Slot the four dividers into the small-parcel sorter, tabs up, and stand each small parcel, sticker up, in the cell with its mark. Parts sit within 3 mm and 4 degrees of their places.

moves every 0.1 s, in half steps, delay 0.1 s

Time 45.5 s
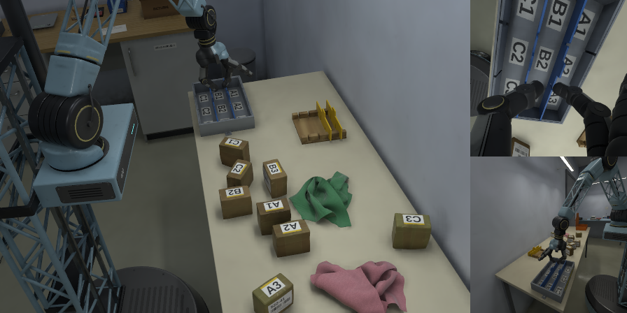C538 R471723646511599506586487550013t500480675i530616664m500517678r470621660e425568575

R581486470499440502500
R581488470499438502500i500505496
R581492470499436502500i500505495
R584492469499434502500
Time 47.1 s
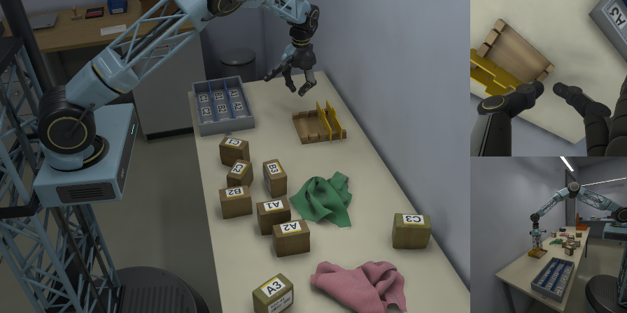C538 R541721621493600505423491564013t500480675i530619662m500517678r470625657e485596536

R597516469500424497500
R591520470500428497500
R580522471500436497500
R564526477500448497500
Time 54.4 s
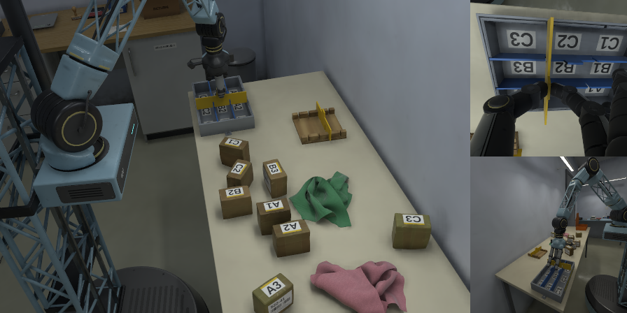C538 R468727639501599510485490598000t500489674i530603673m500509677r470604673e445569562

R498498499500500500500
R497494500501500498500
hold
R498500499
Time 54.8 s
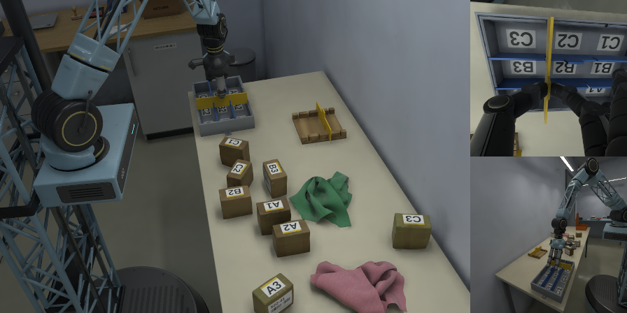C538 R468727640501599510485490598000t500489674i530603673m500509677r470604673e444569562

hold
hold
R498494499
R498488499
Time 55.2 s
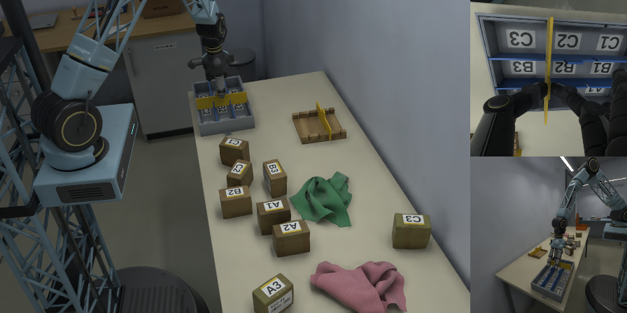C538 R468727639501599510485490598000t500489674i530603673m500509677r470604673e444569562

R500482500
R500478500
R500482500
R500488500
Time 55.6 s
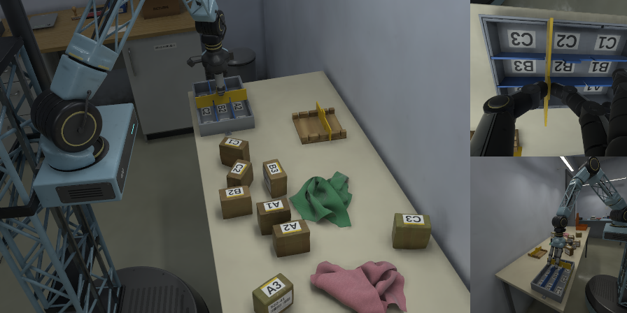C538 R468724640501599510485490598000t500489674i530603673m500509677r470604673e443567560

R501494498
hold
hold
hold
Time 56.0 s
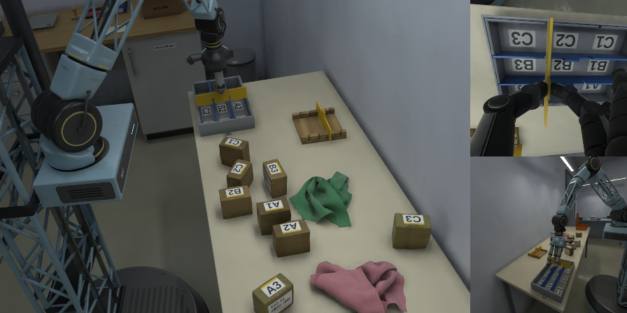C538 R468723639501599510485490598000t500489674i530603673m500509677r470604673e443567560

R500502500
R501506498
R503510500498498499500
R503512500
R500512500
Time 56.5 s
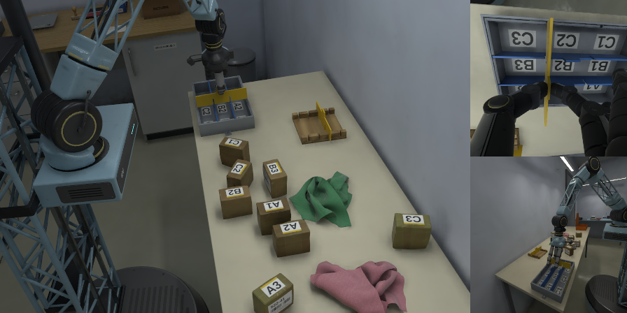C538 R469724639501600510484491598000t500489674i530603673m500509677r470604673e443568561

R498510499501500498500
R496508499
R494508501
R496510499
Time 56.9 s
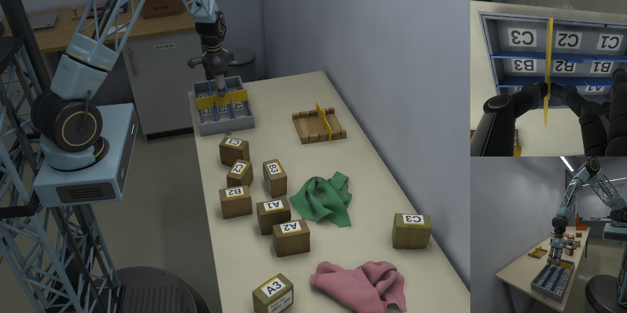C538 R468726639502599510484490598000t500489674i530603673m500509677r470604673e443568562

R500512497499500502500
R501512498
R503512500500500503500
R503512500499500504500
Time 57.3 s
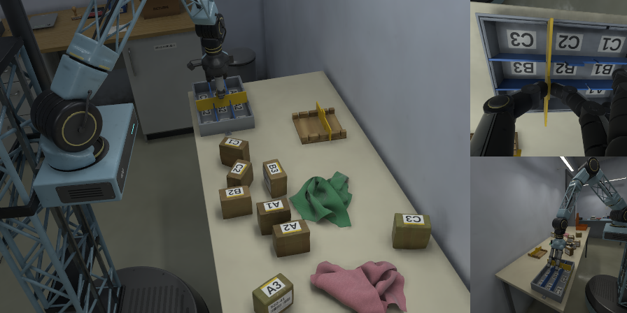C538 R468729639501600510484491598000t500489674i530603673m500509677r470604673e445570563

R503510500
R502510501499500504500
R500512500
R501512498
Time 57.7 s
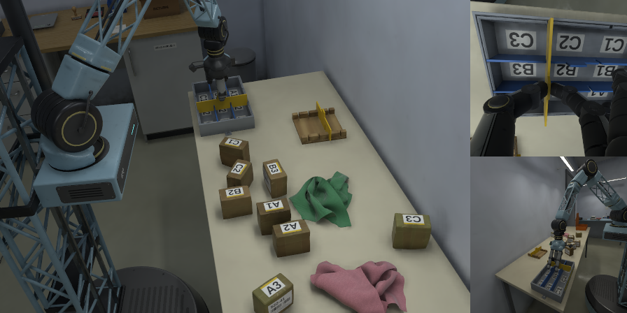C538 R468731640499600509484491598000t500489674i530603673m500509677r470604673e447572563

R501512498
R500512500
R500512500
R500512500
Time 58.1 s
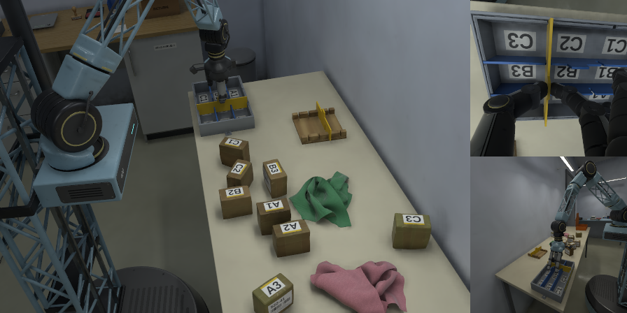C538 R468734639498600509484491598000t500489674i530603673m500509677r470604673e448574565

R500512500
R501512498
R500512500
R498510499
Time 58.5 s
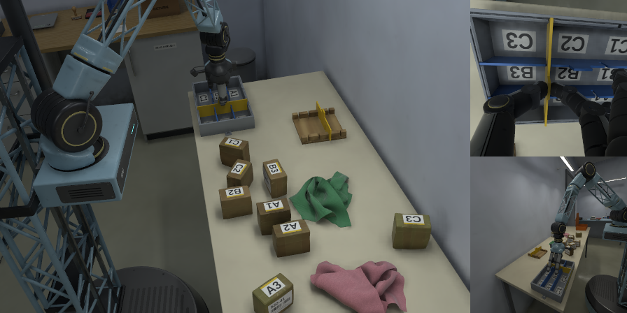C538 R469736639498600509484491598000t500489674i530603673m500509677r470604673e449576566

R498510499
R500510500
R500506500
hold
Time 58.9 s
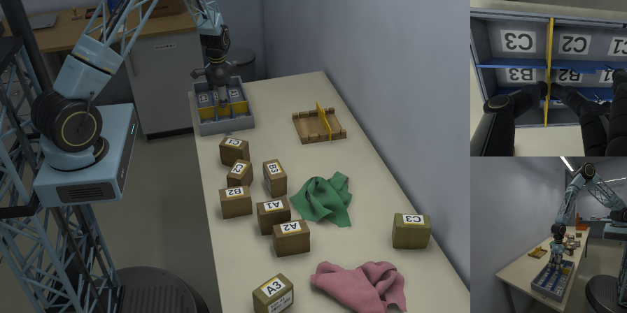C538 R468738640498600509484491598000t500489674i530603673m500509677r470604673e449577567

hold
Rt500521489i500501499m500467481
Rt500510496m500484493r500502499
R500498500t500499500i500501500m500499500r500501500
Ri500500501m500501500
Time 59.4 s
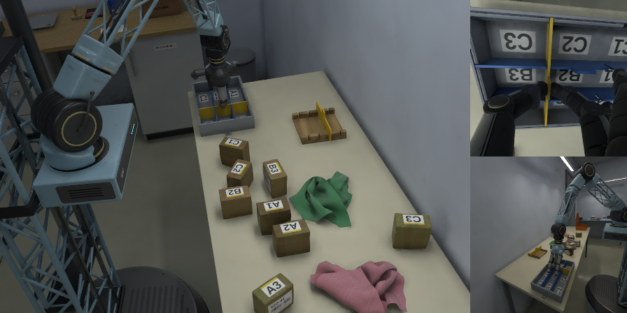C538 R468738639498600509484491598000t500488675i530604673m500509677r470604673e449577567

hold
R500496500t500500499m500500499r500499501
R500482500t500498500i500502498m500502500r500501499
R502464497t500496500i500504497m500504500r500502499
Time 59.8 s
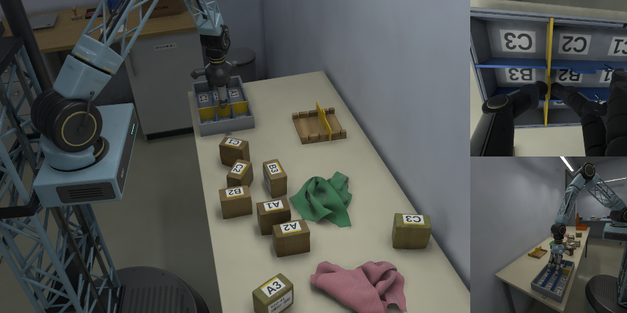C538 R468738640498600509484491598002t500486675i530603674m500512677r470604673e449577567

R517446493500492500500t500496500i500505496
R537440487500482500500i500509494r500508495
R571448477502468501500t500498500i500517488m500502500r500510493
R594460469502458501500t500499501i500516489r500511491
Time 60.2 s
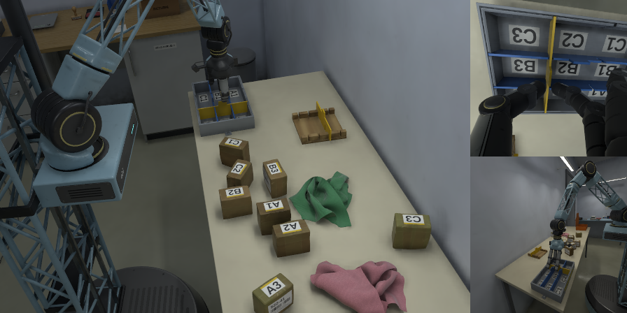C538 R473727638498600509476491597009t500482675i530603673m500515677r470609670e452572557

R612474465500450503500t500499501i500512492m500501501r500506495
R613482463500448503500t500499501i500514489r500505496
R613490463502448501500i500509492r500506495
R613492463502448501500i500507494
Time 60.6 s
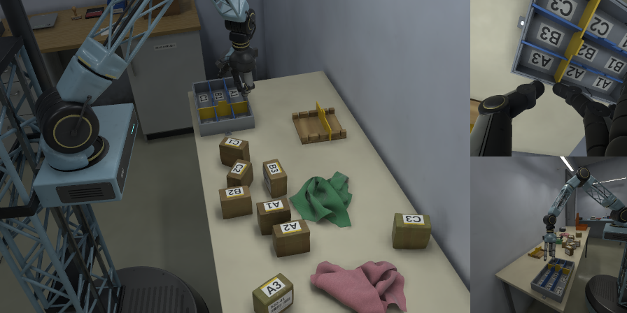C538 R494722631493599508445489583012t500481676i530619662m500517678r470614666e468578543

R613496463500446500500i500503497
R615500465500446500500i500502498r500505496
R613502463501448498500
R613504466503448500500r500505496
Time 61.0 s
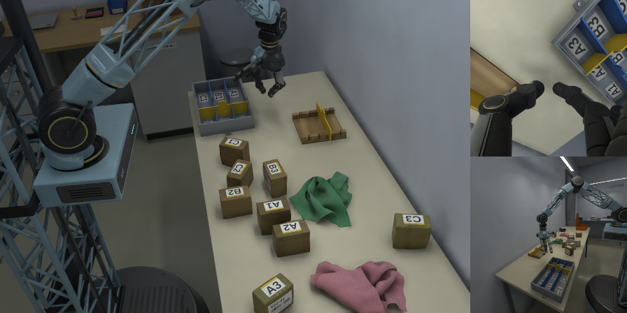C538 R517721623490599506418488557012t500481676i530624658m500517678r470617664e481589534

R612506465502448501500r500505496
R613510463500448500500r500505496
R612514465500448500500r500505496
R608518467500448500500
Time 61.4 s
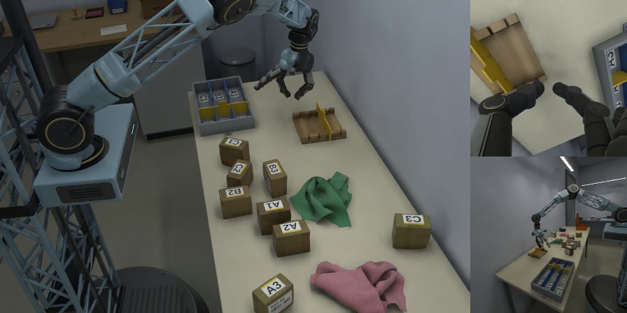C538 R540723616487599503404487524012t500481676i530624657m500517678r470622659e491603529

R597522472500454500500
R579524476501462498500
R555524483500474497500r500502498
R531522491500484497500
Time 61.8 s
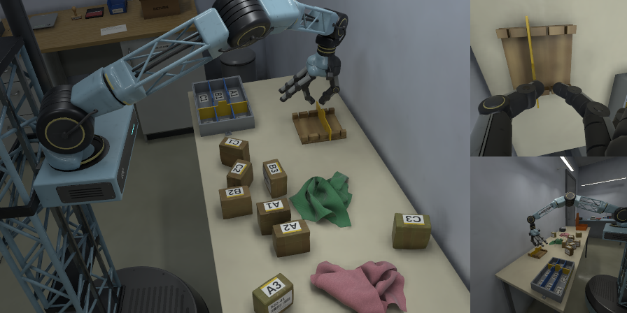C538 R558727610486599499401486493012t500481676i530624657m500517678r470623659e496617530

R514514498
Rr500503497
hold
hold
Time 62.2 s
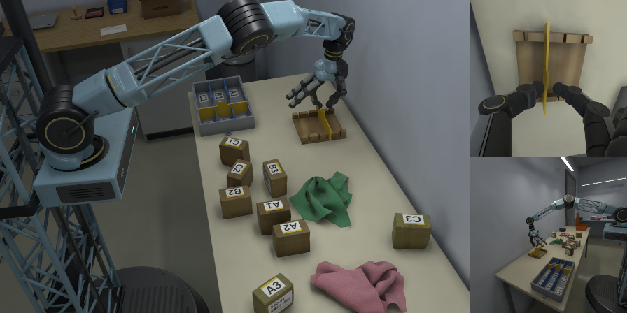C538 R561729609487599498402487489012t500481676i530624657m500517678r470623659e497619531

hold
R497510500
R496520502
R498532503500498500500
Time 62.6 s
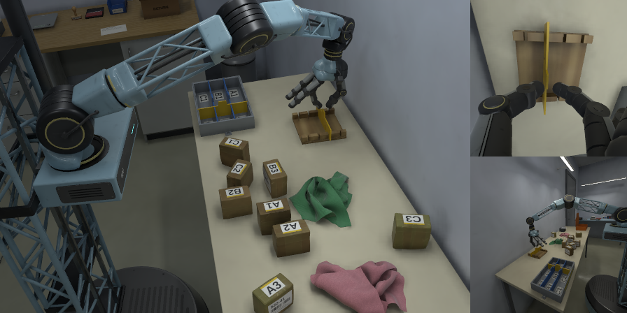C538 R561731609487599498401487489012t500481676i530624657m500517678r470622659e497620531

R499534502
R500530500
R500520500
R500508500
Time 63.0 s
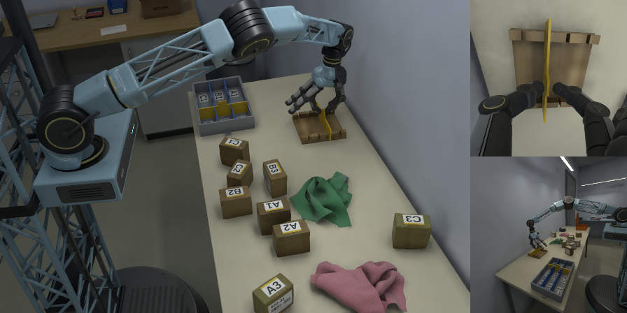C538 R560737609487599498402487488012t500481676i530624657m500517678r470622659e498623532

hold
hold
Rt500501500m500498500r500502498
Rt500505500m500494500
hold
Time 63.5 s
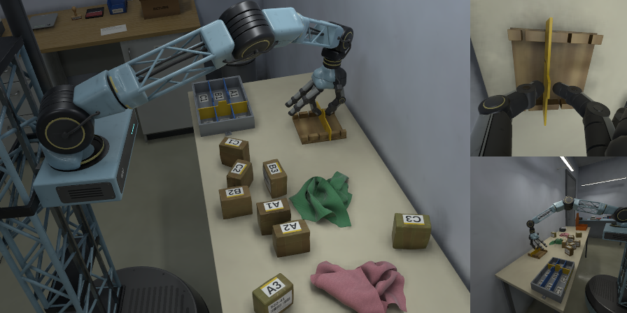C538 R560737609487599498402487488011t500481676i530624657m500516678r470622659e498624532

Rt500505500m500494500
Rt500505500m500494500
Rt500505500
Rt500509496i500497502m500485493r500502498
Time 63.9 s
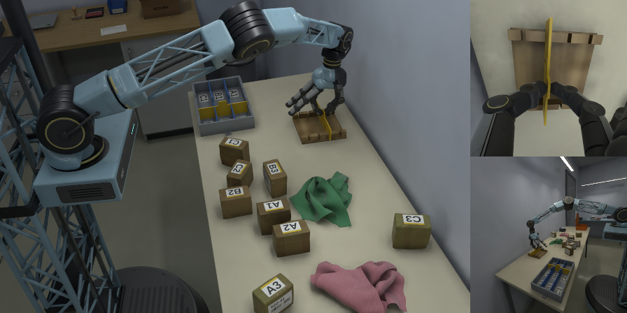C538 R560737609487599498402487488001t500486676i530624657m500510679r470621660e498624532

Rt500518491i500493506m500471483r500498501
Rt500525485i500492506m500460473r500494504
R500484500i500492506m500462475r500493506
R497466500500502500500t500525486i500492506m500460474r500495504
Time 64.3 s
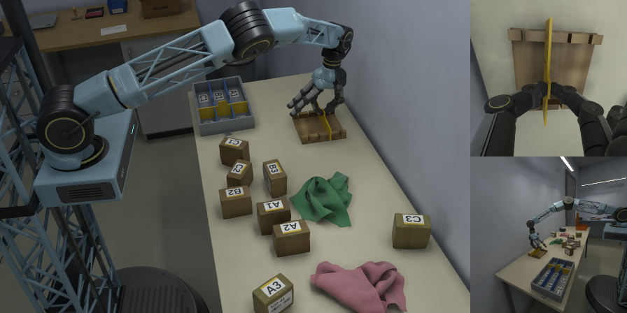C538 R560737609487599498402487488000t500488675i530618662m500509678r470614666e498624532

R488444506500506500500i500492505r500497502
R472434514500512500500i500492505r500497502
R449436530502524501500i500492505
R426444540502534501500i500492504r500498501
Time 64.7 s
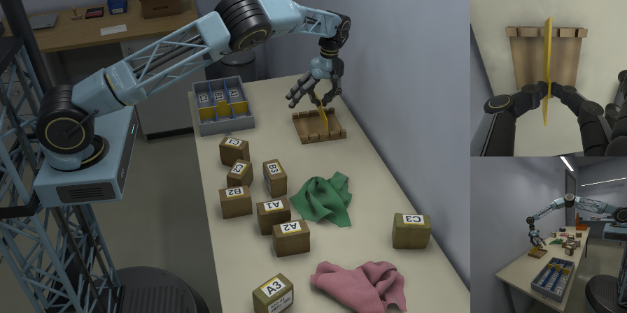C538 R555725612487599500401487497000t500488675i530607669m500509678r470609669e494613531

R410456549502540501500i500493504r500497502
R405464552500542500500i500493504r500497502
R404472554500542500500r500497502
R404474554502542501500i500495503r500499501
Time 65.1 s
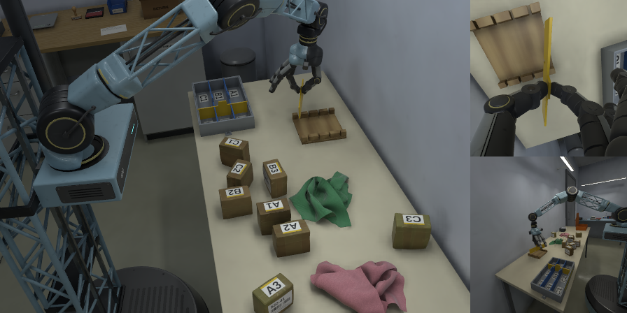C538 R537718623488599504404488525000t500488675i530599674m500509678r470606672e487599534

R404478554502544501500
R405480552502544501500
R403484556502544501500i500498501r500502499
R401488554502544501500
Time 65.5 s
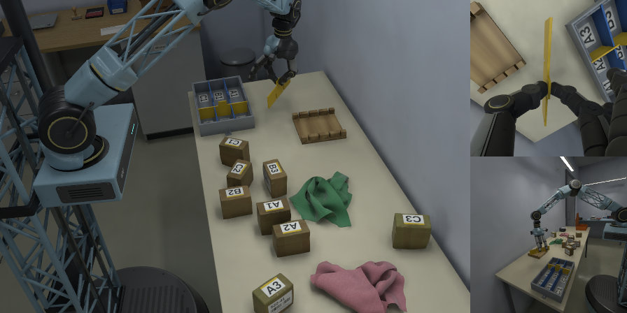C538 R520714633490599508414487550000t500488675i530596676m500509678r470606672e480590538

R401490554502544501500
R401492554502544501500
R403494556501544498500
R401498554501544498500
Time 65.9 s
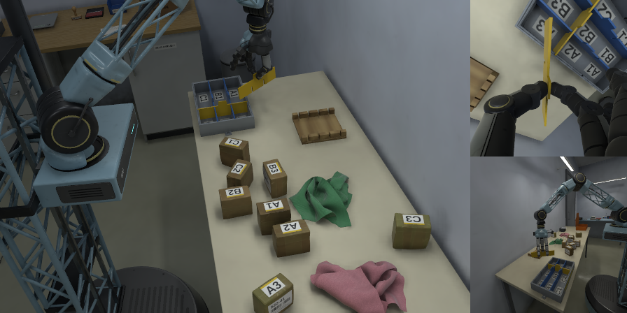C538 R498713646493599511437487576000t500488675i530595676m500509678r470607671e466579549

R400502556501544498500
R401506554500544500500
R403514556500542500500
R407518554501542498500
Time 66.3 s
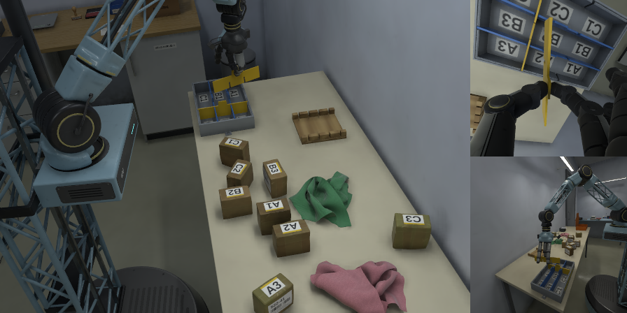C538 R479714657498599513463487592000t500488675i530595676m500509678r470606671e452575561

R418528545501536498500
R434534536501528498500
R459536522500518500500
R480532510502510501500
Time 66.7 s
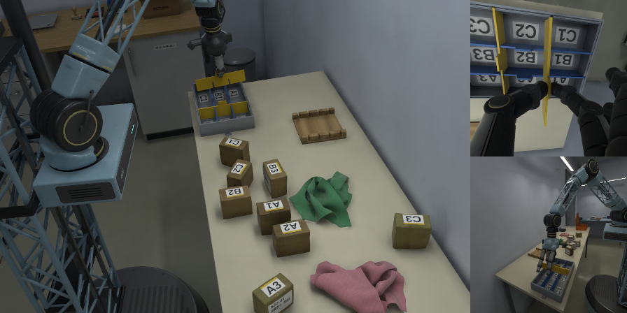C538 R466720665502599513481487597000t500489675i530595676m500509678r470606671e443575570

R494518501
R498506499
hold
hold
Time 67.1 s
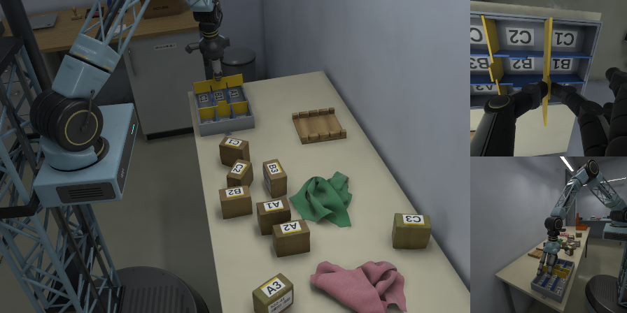C538 R465723665502599514484487598000t500488675i530595676m500508678r470606671e442576573

hold
hold
hold
R501498498
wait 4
R500500497504500501500
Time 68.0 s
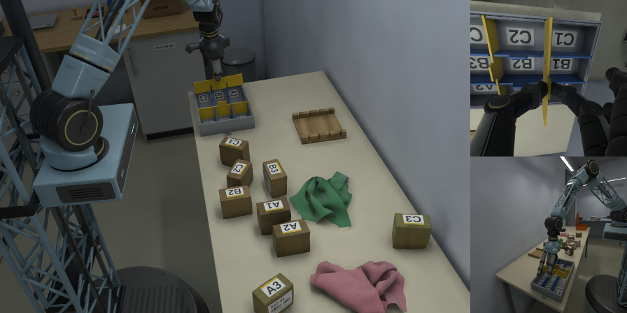C538 R465723665501599514484487598000t500488675i530595676m500508678r470606671e442576573

R498504496506500502500
R501508496504500501500
R500510500
R500512500
